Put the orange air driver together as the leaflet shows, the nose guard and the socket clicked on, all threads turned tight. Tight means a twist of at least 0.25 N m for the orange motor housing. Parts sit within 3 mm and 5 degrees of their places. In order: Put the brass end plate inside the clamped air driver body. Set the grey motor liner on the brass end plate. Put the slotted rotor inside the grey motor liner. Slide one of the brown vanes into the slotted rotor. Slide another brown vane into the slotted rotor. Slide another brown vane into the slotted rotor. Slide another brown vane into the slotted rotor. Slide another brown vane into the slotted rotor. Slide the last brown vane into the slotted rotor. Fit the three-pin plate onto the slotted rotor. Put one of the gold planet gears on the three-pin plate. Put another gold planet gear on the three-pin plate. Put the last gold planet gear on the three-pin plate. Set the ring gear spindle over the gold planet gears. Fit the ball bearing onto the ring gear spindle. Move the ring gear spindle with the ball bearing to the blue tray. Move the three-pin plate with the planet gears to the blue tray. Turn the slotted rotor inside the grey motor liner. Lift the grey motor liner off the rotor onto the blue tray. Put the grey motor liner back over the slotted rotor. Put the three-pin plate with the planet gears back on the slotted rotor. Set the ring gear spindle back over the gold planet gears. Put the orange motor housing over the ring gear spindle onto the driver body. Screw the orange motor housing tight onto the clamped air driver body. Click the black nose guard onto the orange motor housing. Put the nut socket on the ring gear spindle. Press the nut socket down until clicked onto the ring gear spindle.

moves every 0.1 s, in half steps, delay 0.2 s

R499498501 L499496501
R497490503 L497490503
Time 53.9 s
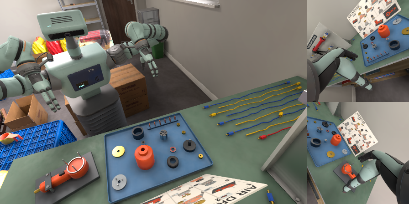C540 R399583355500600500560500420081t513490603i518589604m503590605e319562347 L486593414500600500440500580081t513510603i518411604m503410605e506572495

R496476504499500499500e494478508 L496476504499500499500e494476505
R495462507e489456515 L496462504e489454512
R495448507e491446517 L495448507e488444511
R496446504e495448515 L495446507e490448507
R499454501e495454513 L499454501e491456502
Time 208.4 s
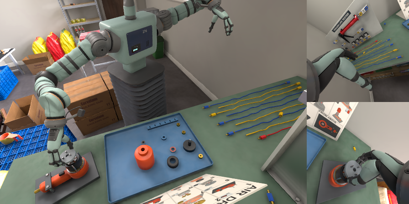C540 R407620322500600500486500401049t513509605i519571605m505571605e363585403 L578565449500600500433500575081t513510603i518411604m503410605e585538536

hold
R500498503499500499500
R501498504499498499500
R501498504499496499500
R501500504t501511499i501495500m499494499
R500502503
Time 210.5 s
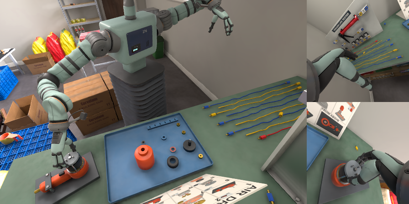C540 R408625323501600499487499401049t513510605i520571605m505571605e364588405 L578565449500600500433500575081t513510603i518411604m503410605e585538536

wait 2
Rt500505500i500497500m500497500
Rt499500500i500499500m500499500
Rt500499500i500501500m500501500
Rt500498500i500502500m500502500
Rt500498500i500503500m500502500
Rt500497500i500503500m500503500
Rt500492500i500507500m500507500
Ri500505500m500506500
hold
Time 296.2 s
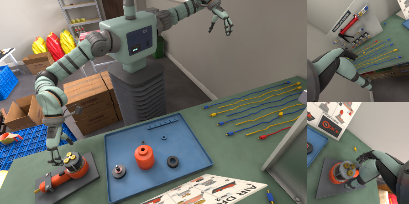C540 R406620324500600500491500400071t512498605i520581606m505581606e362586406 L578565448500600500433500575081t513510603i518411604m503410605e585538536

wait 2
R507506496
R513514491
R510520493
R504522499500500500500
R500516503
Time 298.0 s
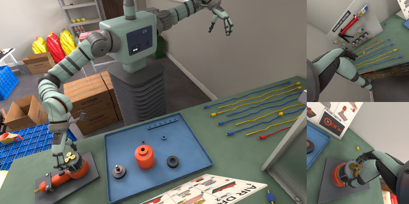C540 R408626323500600500491500400062t513501605i520577606m505576606e364589405 L578565449500600500433500575081t513510603i518411604m503410605e585538536

Rt500503500i500496500m500495500
Rt500503500i500496500m500498500
Rt500503500i500501500m500500499
Rt500503500m500501500
Rt500503500
Rt500504500
hold
R499498501t500499500
Rt500504500i500498500m500497499
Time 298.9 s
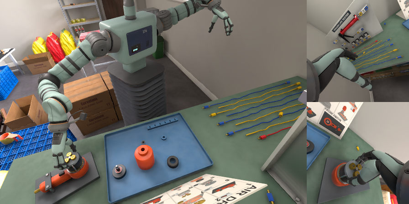C540 R407626323500600500491500400052t513508605i520574606m505573606e364589405 L578565449500600500433500575081t513510603i518411604m503410605e585538536

Rt500509499i499495500m500495499
R500496503t501512499i499494500m500494499
hold
Rt501512499i500493500m500492499
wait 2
R500490503
R500484503
R500482503
R500482503
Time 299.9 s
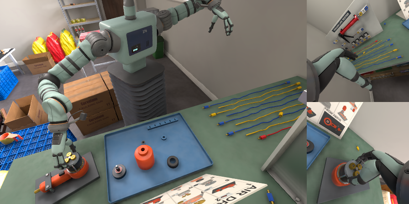C540 R407626323500600500491500400049t513510605i520572606m505571605e364589405 L578565449500600500433500575081t513510603i518411604m503410605e585538536

R500482503
R500484503
R500484503
R500482503
R500482503e503500494
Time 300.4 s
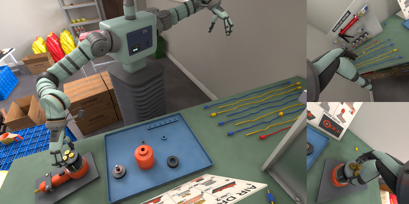C540 R407622323500600500491500400049t513510605i520572606m505571605e363587405 L578565449500600500433500575081t513510603i518411604m503410605e585538536

R500484503
R501488501
hold
R500496503t499513498
hold
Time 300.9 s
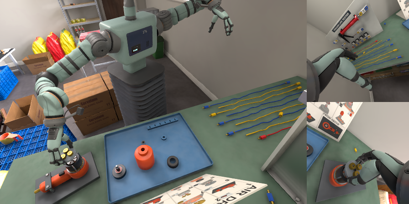C540 R407619323500600500491500400049t513509605i520572606m505571605e363586404 L578565449500600500433500575081t513510603i518411604m503410605e585538536

hold
hold
hold
hold
Rt502513499i500495500
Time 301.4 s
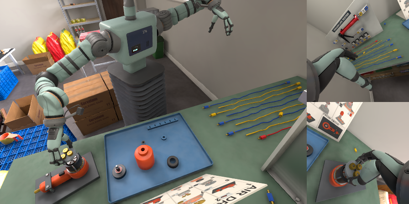C540 R407619323500600500491500400049t512510604i520572606m505571605e363586404 L578565449500600500433500575081t513510603i518411604m503410605e585538536

hold
hold
R515482513
R534470526
R559472541
R579482555
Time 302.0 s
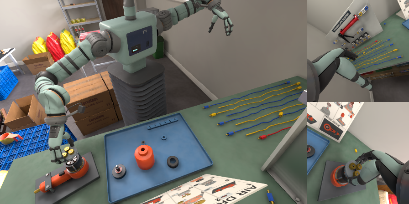C540 R410617324500600500491500400049t513510604i520572606m505571605e363586404 L578565448500600500433500575081t513510603i518411604m503410605e585538536

R588494561
R589508562500500497500e521488470
R582530558e530510470
R571554549e534532475
R549580534
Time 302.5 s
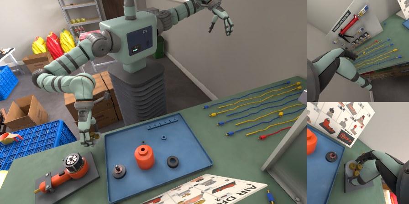C540 R432617339500600499491499400049t513510604i520572606m505571605e366580398 L578565449500600500433500575081t513510603i518411604m503410605e585538536

R526594520
R509596510
R503588506
R500566503499500499500
R500544503
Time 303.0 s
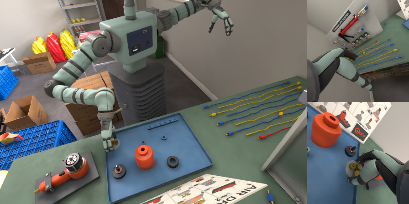C540 R441641345501600499491499400049t513510604i520572606m505571605e373594397 L578565449500600500433500575081t513510603i518411604m503410605e585538536

R500522503
R499504501
hold
hold
hold
hold
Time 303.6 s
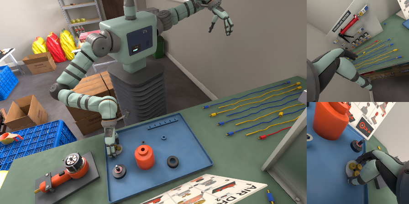C540 R441650345501600499491499400049t513510604i520572606m505571605e374600400 L578565449500600500433500575081t513510603i518411604m503410605e585538536

R499498501
R499502501
R500502503
R500500503
R499500501
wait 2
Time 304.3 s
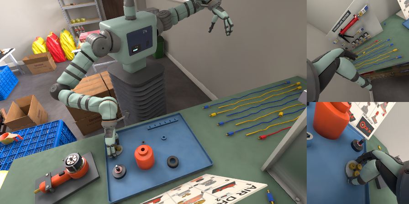C540 R441651345501600499491499400049t513510604i520572606m505571605e374600400 L578565449500600500433500575081t513510603i518411604m503410605e585538536

hold
hold
R500498500
R500500500
hold
hold
hold
R499498501
hold
hold
hold
R499496501
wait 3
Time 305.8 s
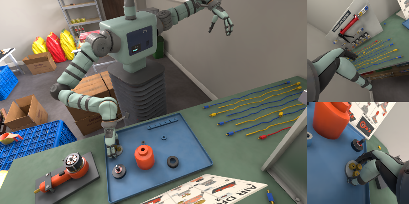C540 R441651345501600499491499400049t513509604i520572606m505571605e375601400 L578565449500600500433500575081t513510603i518411604m503410605e585538536

Rt500509500i499496500m500496500
R500498503t500503500i500499500m500499500
Rt500499500i500501500m500501500
Rt500499500i500501500m500501500
Rt500498500i500502500m500502500
Rt500497500i500503500m500503500
Rt500492500i500506500m500507500
Rt500489500i500506500m500509500
Rt500489500i500503500m500509500
Rt500496500
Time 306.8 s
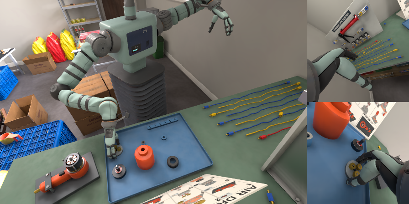C540 R441651345501600499491499400061t513504605i520577606m505576605e375601400 L578565449500600500433500575081t513510603i518411604m503410605e585538536

R499496501i500502500m500502500
R499486501t500506501i500499500m500496500
R499474501501500501500t500510501i499497500m500493500
R501468501t500513501i499494501m500492500
R501470501501500501500t500497499i500501500m500499500
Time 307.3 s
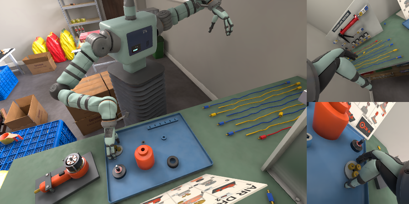C540 R441650345501600499491499400069t513499605i520580606m505581605e374600400 L578565449500600500433500575081t513510603i518411604m503410605e585538536

R499482501t500494499m500503500
R499492501
Rt500497499
hold
R501490501t500501500i500499500m500497500
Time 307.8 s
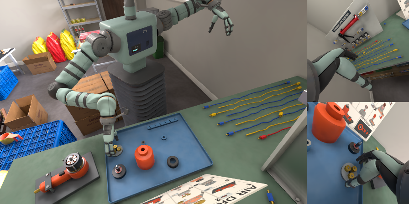C540 R441645345500600500491500400067t513500605i520579606m506579605e374598398 L578565449500600500433500575081t513510603i518411604m503410605e585538536

R501468501500506500500t500507500i500493500m500491500
R499442501500512500500t500512500i500490500m500488500
R496420501500518500500t500511500i500490500m500488500
R493402498500524500500t500511500i500491500m500488500
R479398489500526500500t500510500i500490500m500488500
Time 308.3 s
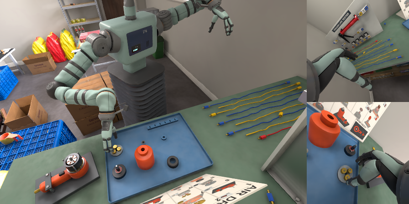C540 R441637345500600500484500401052t513507605i520572606m506570605e375596397 L578565449500600500433500575081t513510603i518411604m503410605e585538536

R460406480500528500500t500510500i500488500m500495500
R438428467501530501500t500508500i500493500m500495500
R419452455501530501500t500504500i500495500
R409476450500526500500t500500499i500497499m500498499e476486519
R405494449499522501500t500505499i500496499m500496499e480512523
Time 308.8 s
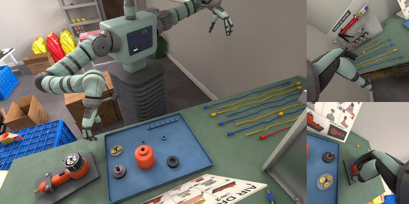C540 R430614338500600500459500409025t513520605i520558606m505558605e373581391 L578565449500600500433500575081t513510603i518411604m503410605e585538536

R409508450499516501500t500501500i500500499m500499500e488526522
R424518458499510501500i500501500
R453532475m500502500
R482538492m500501500
R494524500
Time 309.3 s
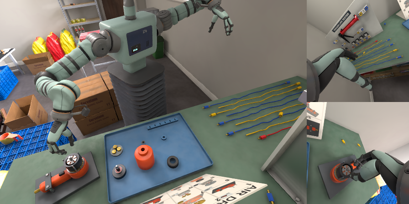C540 R408615325501600501445501416021t513522604i520556605m505556605e368583397 L578565449500600500433500575081t513510603i518411604m503410605e585538536

hold
hold
hold
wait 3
R503504494
R506514489
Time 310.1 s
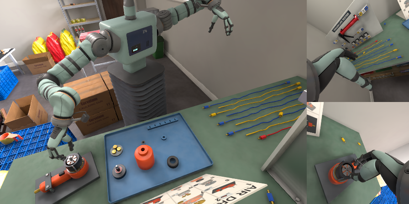C540 R406620325500600500445500416022t513522605i520557605m506557605e368586398 L578565449500600500433500575081t513510603i518411604m503410605e585538536

R506518492
R503520497
R500514500
R500508503
R500502503
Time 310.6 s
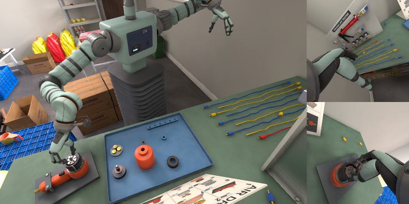C540 R407624322500600500445500416022t513522605i520557605m506557605e370589397 L578565448500600500433500575081t513510603i518411604m503410605e585538536

hold
hold
Rt500505500i500495500m500495500
hold
Rt500505500i500495500m500495500
Rt500505500i500495500m500495500
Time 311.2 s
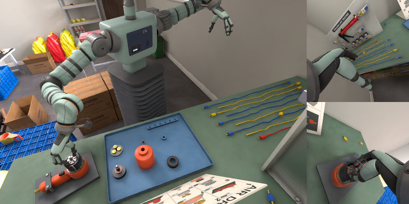C540 R408626322500600500445500416021t513523605i520556605m506556605e370589398 L578565449500600500433500575081t513510603i518411604m503410605e585538536

Rt500505500i500495500m500495500
Rt500505500i500495500m500495500
Rt500500499i500495500m500495500
Rt500499500i500495500m500495500
Rt500502500m500499500
